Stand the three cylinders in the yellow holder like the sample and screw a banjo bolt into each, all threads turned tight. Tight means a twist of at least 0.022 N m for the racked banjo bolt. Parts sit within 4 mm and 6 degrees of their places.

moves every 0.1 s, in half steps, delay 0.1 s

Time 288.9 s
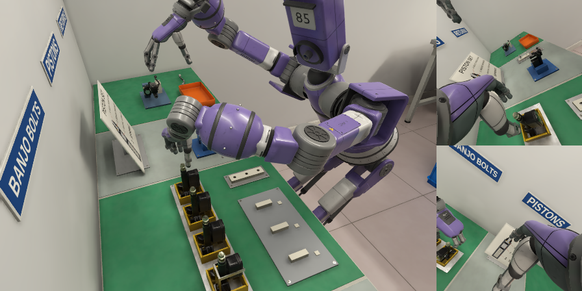C537 R459583462500600500406500465096t515488623i521606624m504606625r487607622e500580528 L468634415500600501550500413059t515490625i524416625m507416625r490460566e547605379

L566440525
L566442525500500498500
L556450521
L544460516
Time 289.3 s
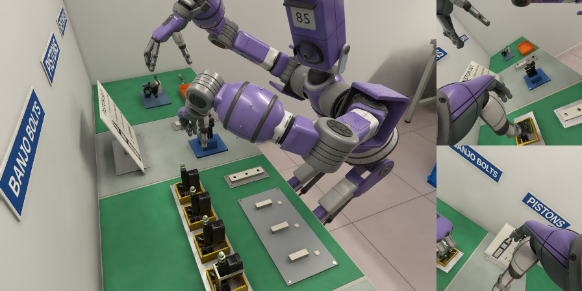C537 R459583462500600500406500465096t515488623i521606624m504606625r487607622e500580528 L481621419500600500550500414060t515491625i524416625m507416625r490460566e555598373

L527478510
hold
L500500500
L498500500500500500500
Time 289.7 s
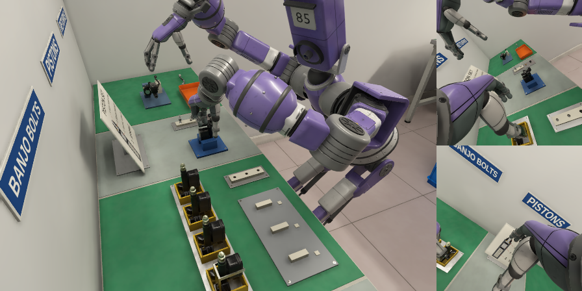C537 R459583462500600500406500465096t515488623i521606624m504606625r487607622e500580528 L488616422501600500550500413060t515491625i524416625m507416625r490460566e558596371

hold
L500500500
hold
hold
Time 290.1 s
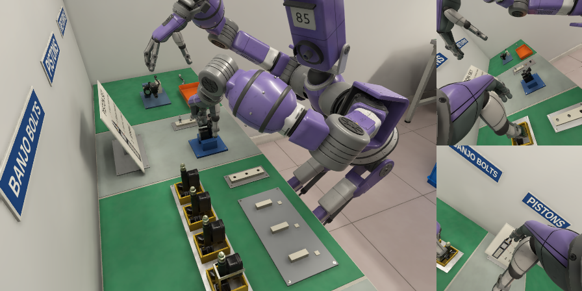C537 R459583462500600500406500465096t515488623i521606624m504606625r487607622e500580528 L488616422501600500550500413060t515491625i524416625m507416625r490460566e558596372

hold
hold
hold
hold
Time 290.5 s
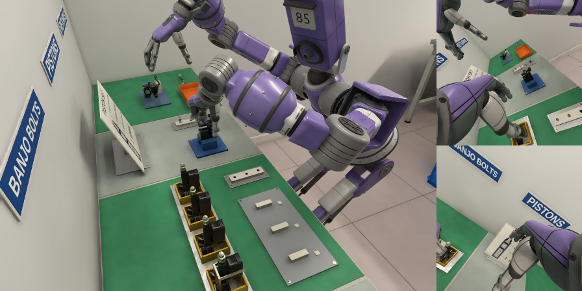C537 R459583462500600500406500465096t515488623i521606624m504606625r487607622e500580528 L488616422501600500550500413060t515491625i524416625m507416625r490460566e558596372

done
